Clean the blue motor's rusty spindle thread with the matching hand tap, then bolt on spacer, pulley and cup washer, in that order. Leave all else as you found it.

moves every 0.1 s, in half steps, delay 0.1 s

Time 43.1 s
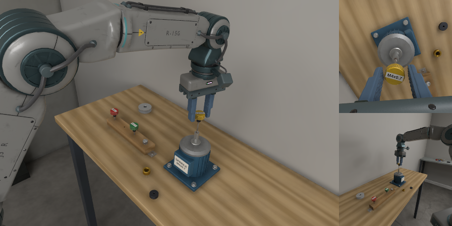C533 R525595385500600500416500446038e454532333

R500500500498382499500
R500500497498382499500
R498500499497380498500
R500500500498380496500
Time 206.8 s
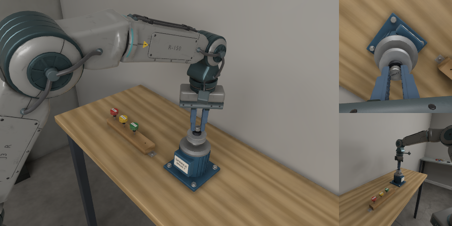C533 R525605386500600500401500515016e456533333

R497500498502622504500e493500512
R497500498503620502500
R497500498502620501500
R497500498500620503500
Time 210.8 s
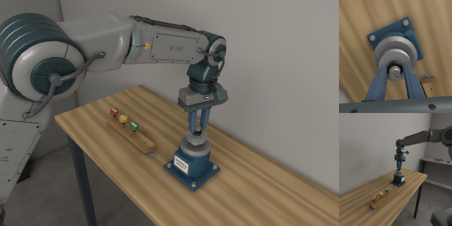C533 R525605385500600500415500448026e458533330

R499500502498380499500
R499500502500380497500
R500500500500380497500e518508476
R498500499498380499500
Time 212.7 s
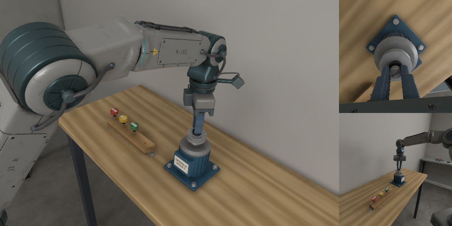C533 R525605385500600500494500400016e462535325

R501498498502620501500e486494512
R501498498502620501500
R500498497503620502500
R500498497503620500500
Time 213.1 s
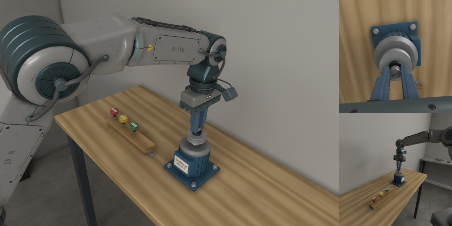C533 R525605386500600500419499441016e459534329

R500498497502620501500
R500498497502620501500
R498498496502620501500e489498512
R498498496502622501500
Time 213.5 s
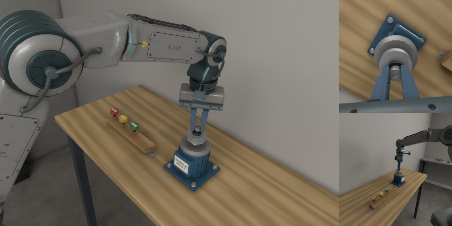C533 R525605386500600500403500526016e456532333

R497498498500622503500
R497498498500620503500
R497498498503620502500
R497498498503620502500
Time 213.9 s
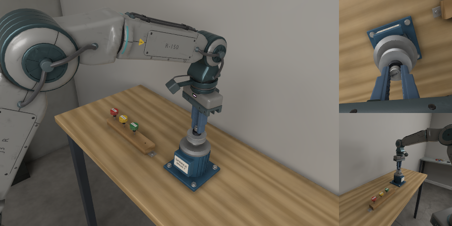C533 R525605385500600500460500592016e454532337

R497498498503620502500
R496498499502620501500e493500510
R496498499502620501500
R497498500503620502500
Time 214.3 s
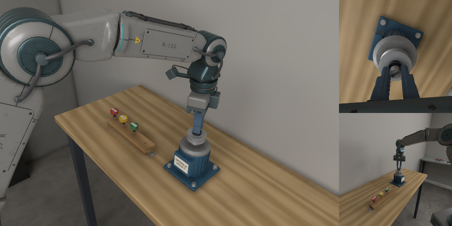C533 R525605385500600499546500589016e451532340

R497498500503620502500
R497498500503620500500
R497498500503620500500
R499498502503620500500
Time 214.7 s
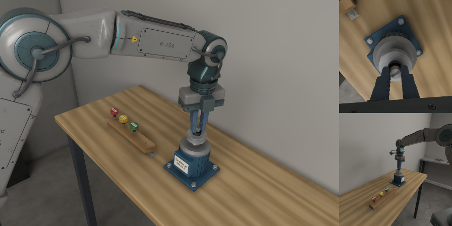C533 R525605385500600500598500520016e449533343

R499498502503620500500
R499498502503620500500e493500512
R499498502503612500500
R500498500503570500500
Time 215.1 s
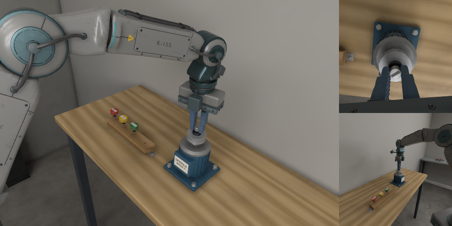C533 R525605385500600500577500437016e447533347

R500498500500518500510
R500498500500456500500
R500498500500406500500
R500500500498384499500
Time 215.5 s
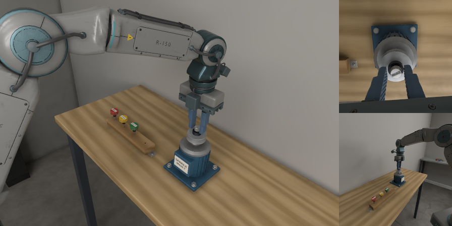C533 R525605385500600500579500439026e447533347

R500500500498380499500
R500500500497380500500
R501500498497380500500
R500500500498378499500e513498480
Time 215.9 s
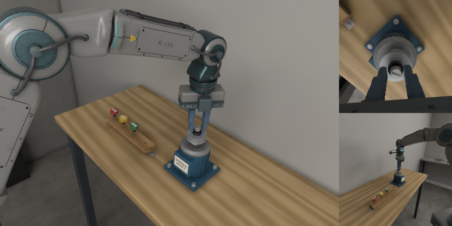C533 R525604385500600500597500523026e449532344

R500500500498378499500
R498500499498380499500
R499500502498380499500
R500500500498380499500
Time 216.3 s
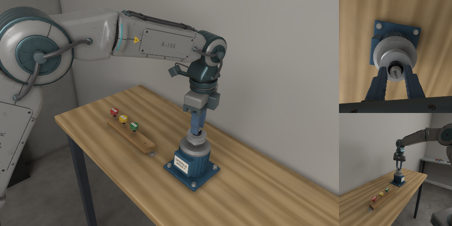C533 R525605385500600500543500590026e451532340

R500498500498380499500
R500500500497380500500e514502481
R498500499497380498500
R501500498498380499500
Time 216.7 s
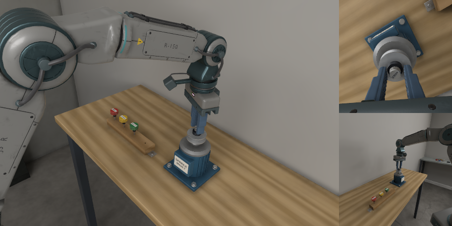C533 R525605385500600500457500590026e453532337

R499498502498380499500
R500500500498380499500
R498502499497380498500
R500500500497380498500e516504479
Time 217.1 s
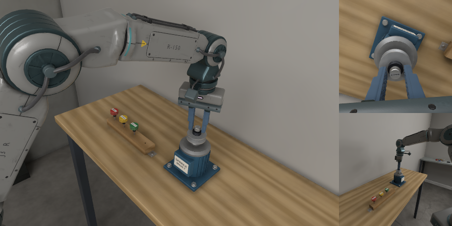C533 R525605385500600500403500523026e455532334

R502500501498380499500
R501500498498380499500
R498500499498380499500
R497500500498380499500
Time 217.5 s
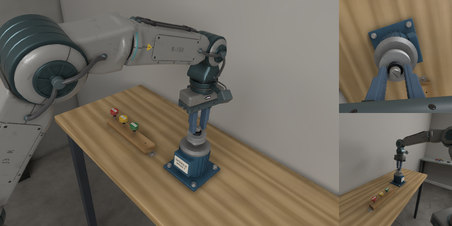C533 R525605385500600500421500439026e458533330

R500500500498380499500
R500500500498380499500
R500500500498380499500e520510477
R501500498500380497500
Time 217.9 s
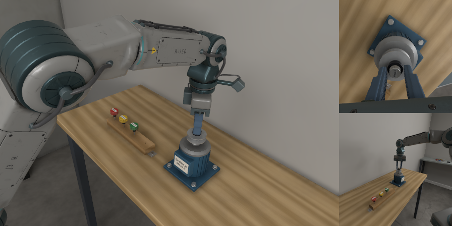C533 R525605385500600500498500400026e461534326

R501500498500388497474
R500500500498428499500
hold
R500500500500496500500
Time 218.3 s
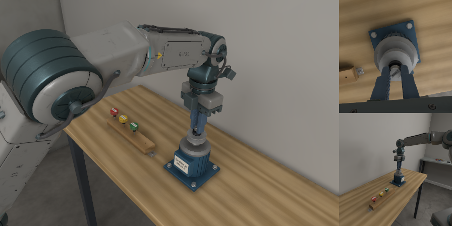C533 R525605385500600500559500419016e465536322

hold
hold
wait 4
R500502500502550501500
R500502500502600501500
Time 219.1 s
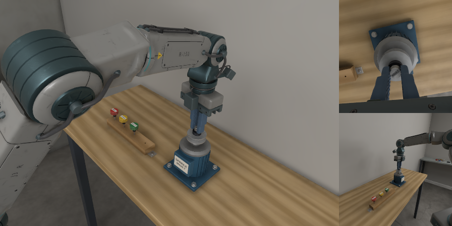C533 R525605385500600500556500417016e465536322

R500502500502620501500
R501502498502620501500
R501502498503620502500e489496514
R501502498503620502500
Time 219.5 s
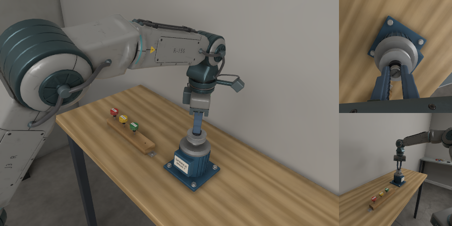C533 R525605385500600500472500404016e461534327

R501502498503620502500
R501502498502620501500
R500502497502620501500
R501502496502620501500
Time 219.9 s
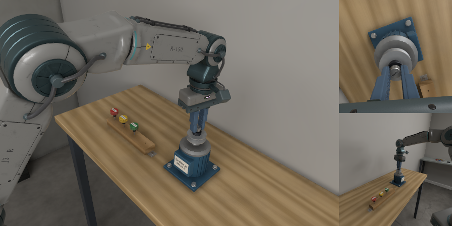C533 R525605386500600500408500461016e458533330

R500502497502620501500
R498502496500622503500e492498511
R498502496502622504500
R498502496503620502500
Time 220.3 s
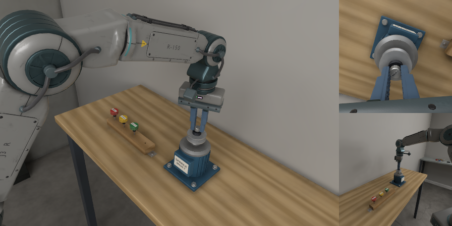C533 R525605386500600500412500547016e455533334

R498502496500620503500
R497502498500620503500
R497502498500620503500
R497500498503620502500
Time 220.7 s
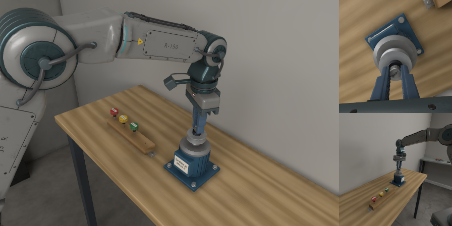C533 R525605385500600500481500598016e453532337

R497500498503620502500
R496500499503620502500e493500510
R496500499502620501500
R497500500502620501500
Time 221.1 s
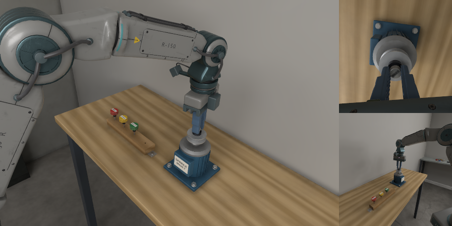C533 R525605385500600500565500576016e451532341

R497500500503620502500
R497500500504620501500
R499500502503620500500
R499500502502620501500e492502514
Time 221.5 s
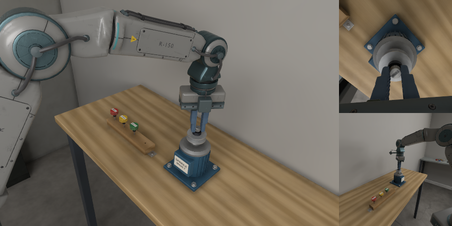C533 R525605385500600500600500498016e449533344

R499500502503620500500
R500500500503612500500
R502500501500572500500
R502500501500518500510
